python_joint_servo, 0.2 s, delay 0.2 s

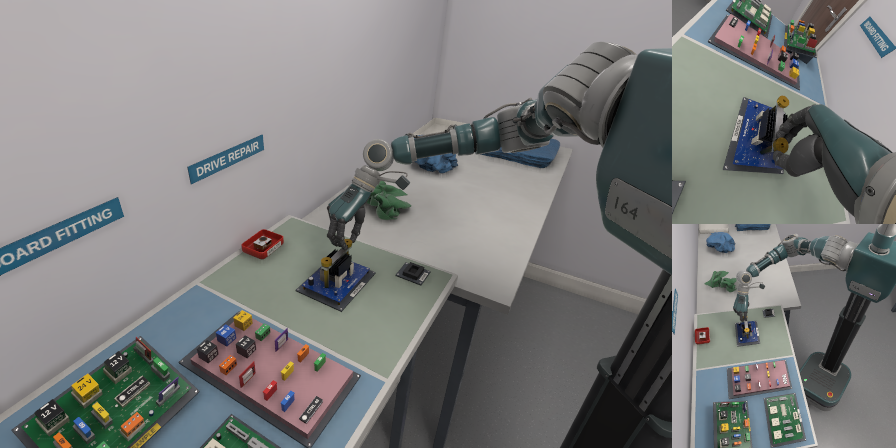R joints -44 52 35 91 94 -53 -59, 304 -513 100, -1 -1 -100, 91 42 -1, 18, tips 15 32 124, 24 65 125, 6 66 124, -10 41 58, -21 40 52. Torso joints 888. Base. Camera 542 304 681, -21 -82 -53, -97 24 1
arm.servo_j([-0.768, 0.916, 0.603, 1.588, 1.639, -0.920, -1.029])
arm.gripper.move(0.018)
arm.move_thumb(0.015, 0.032, 0.124)
arm.move_index(0.024, 0.065, 0.125)
arm.move_middle(0.006, 0.066, 0.124)
arm.move_ring(-0.010, 0.041, 0.058)
arm.move_little(-0.021, 0.040, 0.052)
torso.move(0.888)
base.move(0.000, 0.000, 0.000)

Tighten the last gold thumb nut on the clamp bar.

arm.servo_j([-0.668, 0.612, 0.661, 1.859, 0.796, -0.902, 0.025])
arm.gripper.move(0.004)
arm.move_thumb(0.017, 0.046, 0.120)
arm.move_index(0.023, 0.057, 0.123)
arm.move_middle(0.006, 0.061, 0.122)
arm.move_ring(-0.011, 0.042, 0.057)
arm.move_little(-0.021, 0.041, 0.051)
torso.move(0.890)
